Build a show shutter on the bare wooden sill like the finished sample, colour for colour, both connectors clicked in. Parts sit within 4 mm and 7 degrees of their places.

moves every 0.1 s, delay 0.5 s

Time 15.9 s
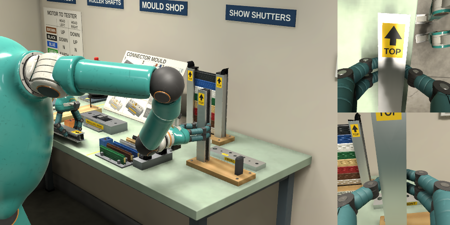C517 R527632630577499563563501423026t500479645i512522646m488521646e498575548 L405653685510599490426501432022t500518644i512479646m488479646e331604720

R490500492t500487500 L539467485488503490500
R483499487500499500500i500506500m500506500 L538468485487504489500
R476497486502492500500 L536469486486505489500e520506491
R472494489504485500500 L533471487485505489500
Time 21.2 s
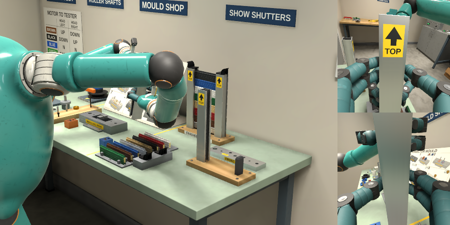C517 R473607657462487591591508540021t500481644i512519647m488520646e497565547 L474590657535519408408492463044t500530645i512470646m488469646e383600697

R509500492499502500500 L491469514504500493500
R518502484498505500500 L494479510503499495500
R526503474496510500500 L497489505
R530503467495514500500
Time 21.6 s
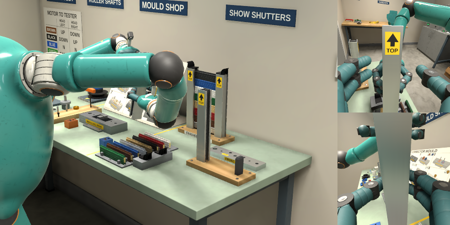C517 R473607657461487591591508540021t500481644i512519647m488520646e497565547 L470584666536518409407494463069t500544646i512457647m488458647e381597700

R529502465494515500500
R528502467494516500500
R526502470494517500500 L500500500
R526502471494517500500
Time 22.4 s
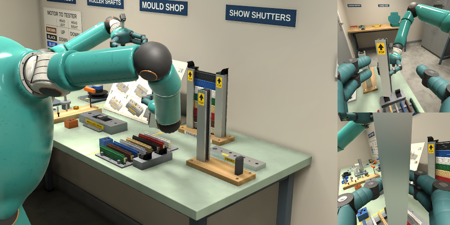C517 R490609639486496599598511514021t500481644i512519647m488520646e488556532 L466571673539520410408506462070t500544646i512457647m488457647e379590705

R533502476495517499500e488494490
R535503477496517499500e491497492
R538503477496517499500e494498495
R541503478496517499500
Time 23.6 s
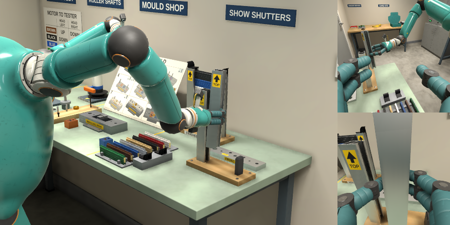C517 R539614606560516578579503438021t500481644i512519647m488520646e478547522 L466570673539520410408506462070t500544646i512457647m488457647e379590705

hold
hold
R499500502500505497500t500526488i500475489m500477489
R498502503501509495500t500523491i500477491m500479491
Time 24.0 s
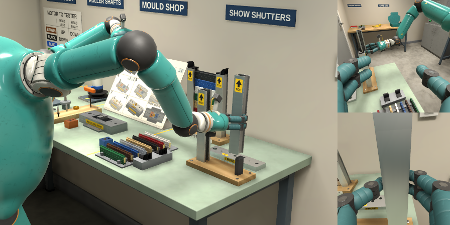C517 R553616602572516568568502427021t500481644i512519647m488520646e481550524 L466571673539520410408506462070t500544646i512457647m488457647e379590705

R498507503t500521492i500479492m500480492
R499511500500502499500t500520492i500480492m500481492
R499513499t500520493i500481493m500483493
R500516500t500519493i500482493
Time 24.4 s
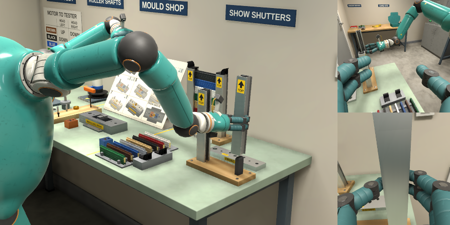C517 R553616602573515566567502426021t500481644i512519647m488520646e482550525 L466570673539520410408506462070t500544646i512457647m488457647e379590705

R500525500i500483493m500484494
R500533500t500518493
R500528500
R500519500
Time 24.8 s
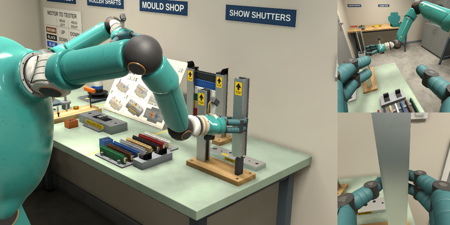C517 R553619602579512561561500421022t500480645i512519647m488519646e485553528 L466571673539520410408506462070t500544646i512457647m488457647e379590705

R500509501
R500502501m500485494
hold
hold
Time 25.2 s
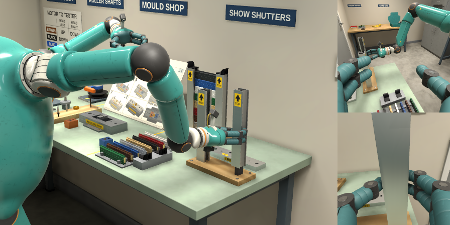C517 R553629602579512561561499421022t500480645i512519647m488519646e489558532 L466571673539520410408506462070t500544646i512457647m488457647e379590705

R499500500t500509497i500491497m500492497
Rt500499500i500499500m500499500
R498500499t500498500i500501500m500501500
R496499497t500497500i500502500m500502500
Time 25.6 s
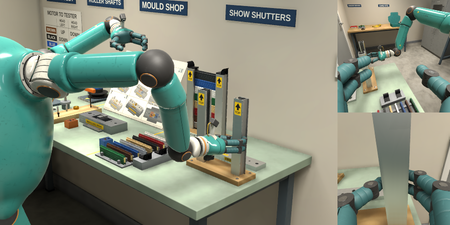C517 R553634602579512561561500421022t500480645i512519647m488520646e491562534 L466571673539520410408506462070t500544646i512457647m488457647e379590705

R488498491t500497500i500503500m500503500
R482497486501501502500t500492500i500508499m500507499
R481497489504505509500t500488500i500512499m500509499
R485495495508510516500t500491500i500510498
R490496502510513520500i500505500m500504500
R492497506512515522500t500499500i500500501
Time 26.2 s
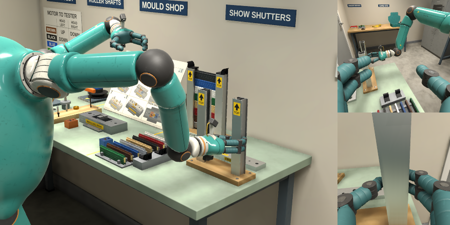C517 R551634601579512561561500421029t500477645i512522647m488524647e490560533 L466571673539520410408506462070t500544646i512457647m488457647e379590705

R492497507513516522500i500498500
R491497508514516521500
R490497509514517520500i500499500
R490498509514518520500
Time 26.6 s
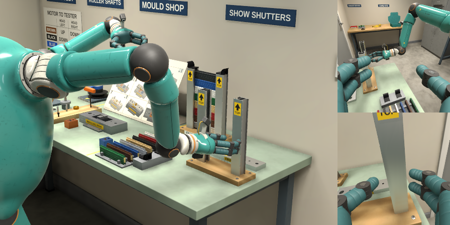C517 R545632597581519556554512417049t500467645i512533646m488532647e487556529 L466570673539520410408506462070t500544646i512457647m488457647e379590705

R490498509514519519500
R490498509515519517500
R490499510515520517500
R490499510515521516500
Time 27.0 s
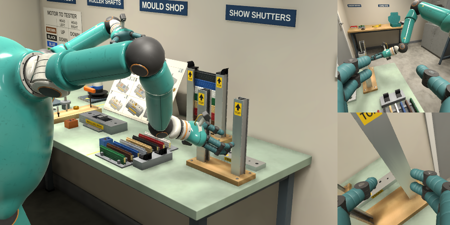C517 R541631600583538540521545413051t500466645i512533646m488533647e485553528 L466570673539520410408506462070t500544646i512457647m488457647e379590705

R489498511515521515500
R488499511515521515500
R488499510515522514500
R488499511515523513500e508500515
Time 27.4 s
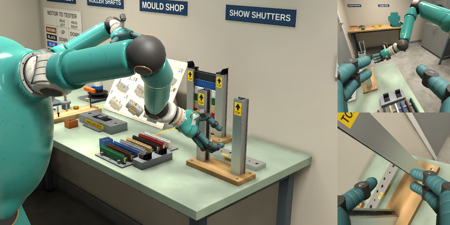C517 R536631604580554527482564425051t500466645i512533647m488533647e487553531 L466571673539520410408506462070t500544646i512457647m488457647e379590705

R488500511514523513500e508499516
R488499512514523512500e507499515
R486502512514524512500
R486500512514524511500
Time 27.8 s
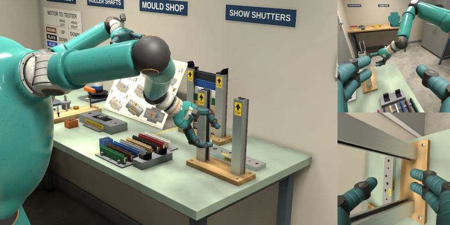C517 R531631608573567516447570452051t500466645i512533647m488533647e490554535 L466571673539520410408506462070t500544646i512457647m488457647e379590705

R486499512514524510500
R485501513514525510500
R485501514513526510500
R484502514513526509500
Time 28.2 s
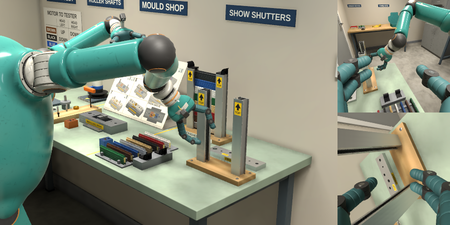C517 R525631613563577507423564490051t500466645i512533647m488533647e493554542 L466571673539520410408506462070t500544646i512457647m488457647e379590705

R483502514512526509500
R483502514512526509500
R482502514512526508500e504501514
R481503515512527508500e504501514
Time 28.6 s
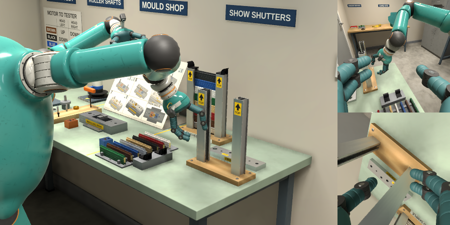C517 R518631618552585502419549532051t500466645i512533647m488533647e495555548 L466570673539520410408506462070t500544646i512457647m488457647e379590705

R480504516511527508500e504503516
R480504516510527508500e503503517
R478505516510527508500
R476507517510528508500
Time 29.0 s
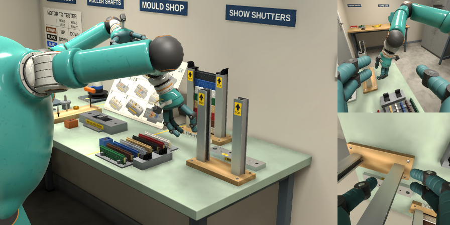C517 R511632624541591500434530569051t500466645i512533647m488533647e497556555 L466571673539520410408506462070t500544646i512457647m488457647e379590705

R476508518509528507500
R474507519508528507500
R472508520508528507500
R471510521508528508500
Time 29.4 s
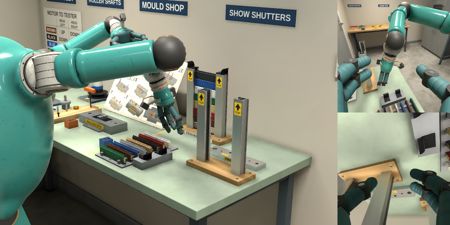C517 R503633630532595500461513591051t500466645i512533647m488533647e499557560 L466570673539520410408506462070t500544646i512457647m488457647e379590705

R469511522507529508500
R467513522506529507500e501511527
R465516523505529506500
R465517523505527506500
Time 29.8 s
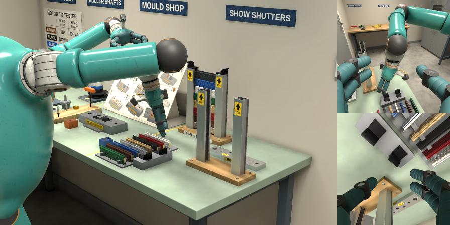C517 R492637638522598502501498600051t500466645i512533647m488533647e500560568 L466571673539520410408506462070t500544646i512457647m488457647e379590704

R473513518504522505500
R483511510502516503500
R492506505501509502500
hold
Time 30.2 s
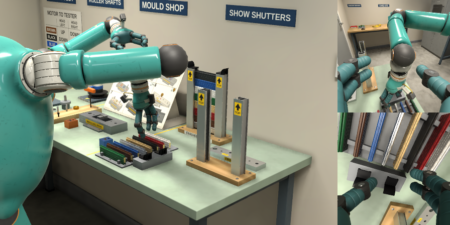C517 R476642649512599505548490587051t500466645i512533647m488533647e500567583 L466571673539520410408506462070t500544646i512457647m488457647e379590705

hold
hold
hold
hold
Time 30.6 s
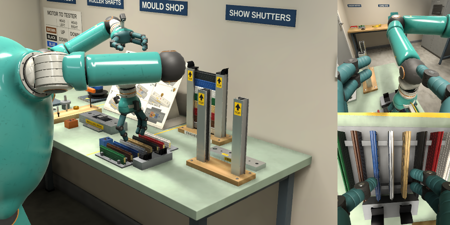C517 R465648655508600506572490569051t500466645i512533647m488533647e499573590 L466570673539520410408506462070t500544646i512457647m488457647e379590705

R501501499
hold
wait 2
R500501500t500508500i500491500m500492500
R500502500t500512500i500488500m500488500
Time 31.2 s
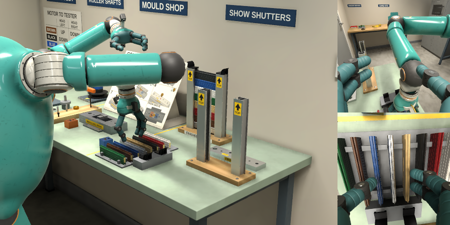C517 R465648655507600506573491568051t500466645i512533647m488533647e499573590 L466571673539520410408506462070t500544646i512457647m488457647e379590705

R500503500t500512500i500488500m500488500
R500503500t500512500i500489500m500488500
R500503500t500503499i500497499m500498499
R500502501t500509497i500492498m500493498
R500502501t500501500i500499500m500499500
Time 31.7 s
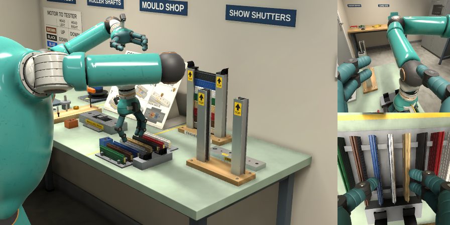C517 R465649655507600506573491568038t500472645i512526647m488527647e499573590 L466571673539520410408506462070t500544646i512457647m488457647e379590705

R500503500t500507498i500494498m500494499
R500503500t500499502i500500501m500500501
R500503500t500502500i500498500m500498500
R500507500t500508497i500493498m500493498
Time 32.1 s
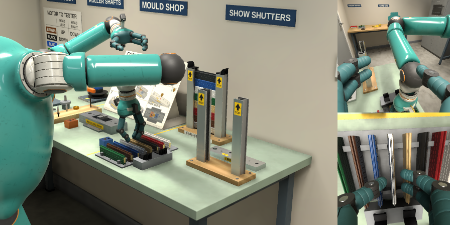C517 R466650655507600506573491568019t500482644i512517646m488518646e499574590 L466571673539520410408506462070t500544646i512457647m488457647e379590705

R500511500t500501500i500499500m500499500
R500513500t500497502i500502501m500501501
R500512500
R500507500m500502501
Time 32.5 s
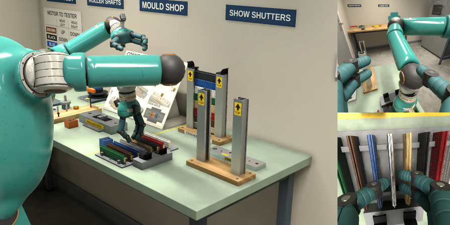C517 R466651655507600506573491568013t500485645i512514646m488515646e499574590 L466571673539520410408506462070t500544646i512457647m488457647e379590705

hold
Rt500499500
hold
Rt500504500i500496500m500496500
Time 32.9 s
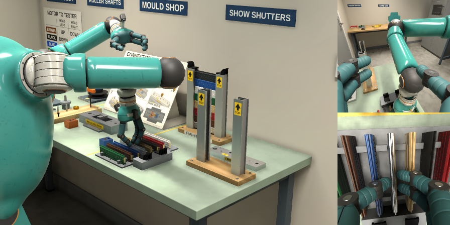C517 R465656655507600506573491568011t500485645i512514646m488514646e499577591 L466571673539520410408506462070t500544646i512457647m488457647e379590705

R500501500m500495500
Rt500505500i500495500m500495500
Rt500501500i500499500m500499500
R500499500t500506497i500496498m500496498
R500489500t500512494i500491496m500491496
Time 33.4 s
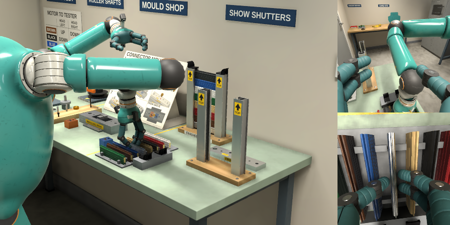C517 R465657656507600506573491568012t500485645i512514646m488514646e499578591 L466571673539520410408506462070t500544646i512457647m488457647e379590705

R501477500t500516492i500488494m500488494e501483498
R503463498501500499500i500488495m500488495
R504455494502500498500
R508452490503500498500
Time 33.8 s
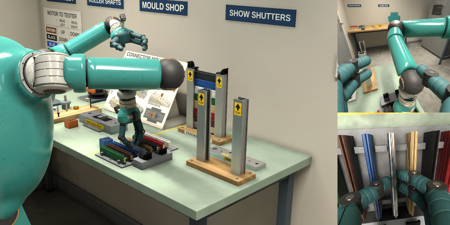C517 R465657655507600506573491568007t500488646i512512647m488512647e499578591 L466570673539520410408506462070t500544646i512457647m488457647e379590705

R512452487504500498500
R517453484504500497500
R520456482504500497500
R523458480504500497500
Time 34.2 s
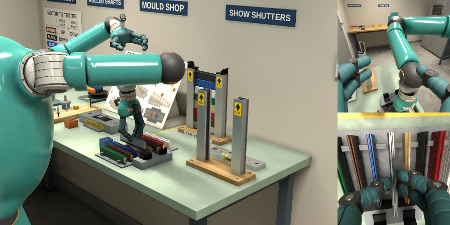C517 R466645655508599507573489568004t500489645i512511646m488511646e500569587 L466570673539520410408506462070t500544646i512457647m488457647e379590705

R526459479504500497500
R529462479503500497500
R531464478502500497500
R534468478502500497500
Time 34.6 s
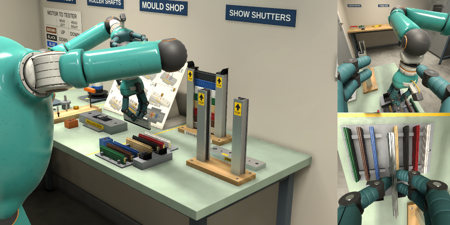C517 R472624649512598513572482567004t500489645i512511646m488511646e500558573 L466571673539520410408506462070t500544646i512457647m488457647e379590705

R537470478502500497500
R539474478502500497500
R541477478502500498500
R543480478501501498500
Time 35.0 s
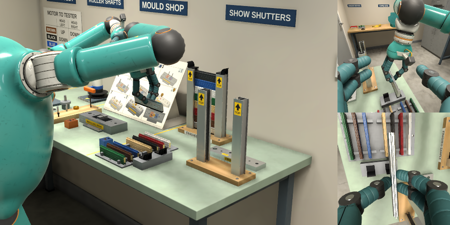C517 R484607640516597519571475566004t500489645i512511646m488511646e496551556 L466570673539520410408506462070t500544646i512457647m488457647e379590705

R544484479501501497500
R547488479
R548492480500500497500
R548497482
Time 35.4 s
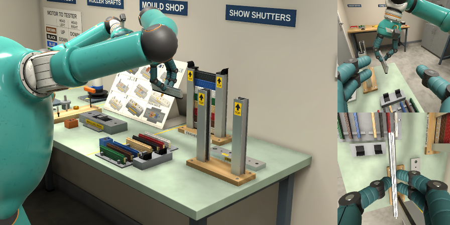C517 R498596632519596522570471565004t500489645i512511646m488511646e492548545 L466571673539520410408506462070t500544646i512457647m488457647e379590705

R545502485500500498500
R536506488500500498500
R524508492500501498500
R512505496
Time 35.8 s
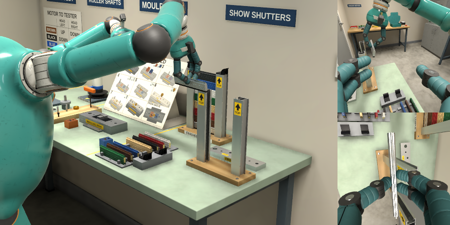C517 R521588621522595523570468564004t500489645i512511646m488511646e488547536 L466571673539520410408506462070t500544646i512457647m488457647e379590705

R504502499500500499500
hold
hold
hold
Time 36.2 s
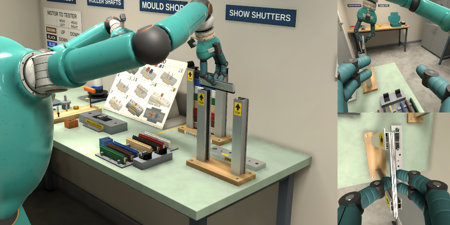C517 R538589615524594524569466564004t500489645i512511646m488511646e489548537 L466571673539520410408506462070t500544646i512457647m488457647e379590705

hold
R499499501
hold
hold
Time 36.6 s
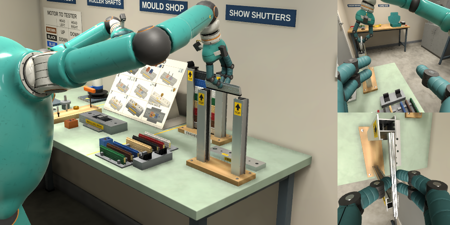C517 R540590615526594524569465564004t500489645i512511646m488511646e489548537 L466570673539520410408506462070t500544646i512457647m488457647e379590705

hold
R499500501499500501500
R498500501
R499502501
R499505500
R500506500499500501500
R501504500499500502500
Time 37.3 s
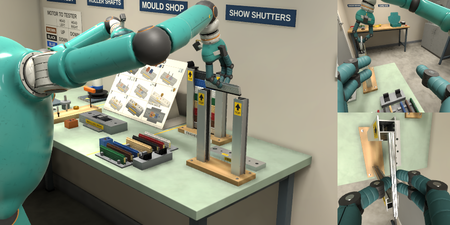C517 R540590615525594523569465564004t500489645i512511646m488511646e489548537 L466571673539520410408506462070t500544646i512457647m488457647e379590705

R501504501
R501503501499500500500
R501503501498500501500
R502504501497500503500e504499509
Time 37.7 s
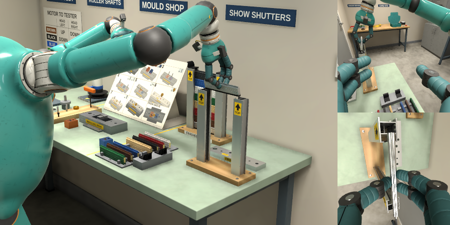C517 R539591616525594523569466564004t500489645i512511646m488511646e489549537 L466571673539520410408506462070t500544646i512457647m488457647e379590705

R503507502494500507500e508500518
R503508503491500510500
R502517503492500508500
R501523502
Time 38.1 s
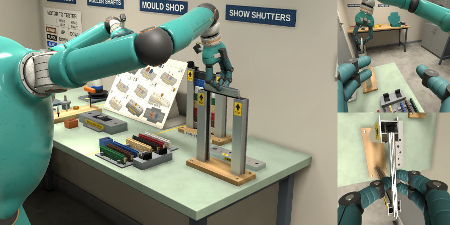C517 R540593616523595521570469565004t500489645i512511646m488511646e490549539 L466571673539520410408506462070t500544646i512457647m488457647e379590705

R500533499502500498500
R499541499507500493500
R499546498509500491500
R499547499508500491500
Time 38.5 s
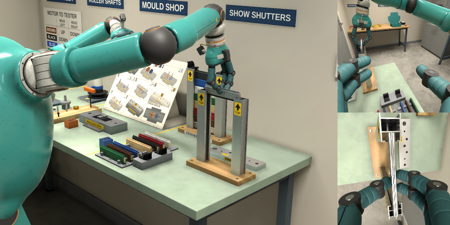C517 R540597617512599511572483567004t500489645i512511646m488511646e494550548 L466571673539520410408506462070t500544646i512457647m488457647e379590705

R499548500505500494500
R499549500
R500549500t500513494i500487494m500487494
R500548500
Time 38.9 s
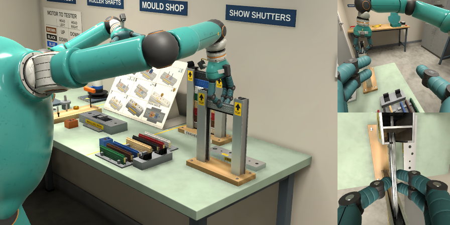C517 R540609617516598514572479566004t500490645i512511646m488511646e493552544 L466570673539520410408506462070t500544646i512457647m488457647e379590705

R500544500
R500539500e506511510
R500529500
R501518500
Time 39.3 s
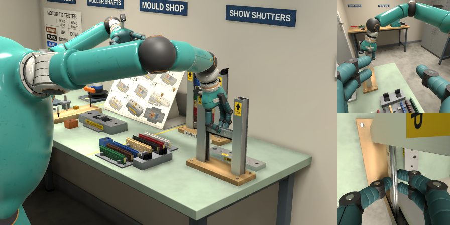C517 R540633616524595522569468564004t500490644i512511647m488511647e493556541 L466571673539520410408506462070t500544646i512457647m488457647e379590705

R500510500
hold
hold
hold
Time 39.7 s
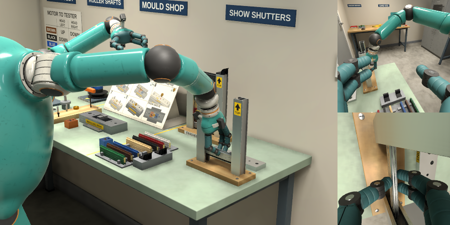C517 R540651616524595522569468564004t500490644i512511646m488511647e496562545 L466570673539520410408506462070t500544646i512457647m488457647e379590705

Rt500509497i500490496m500490496
R500497500t500503499i500496499m500496499
R497487498t500499500i500501500m500501500
R492476494t500498500i500502500m500502500
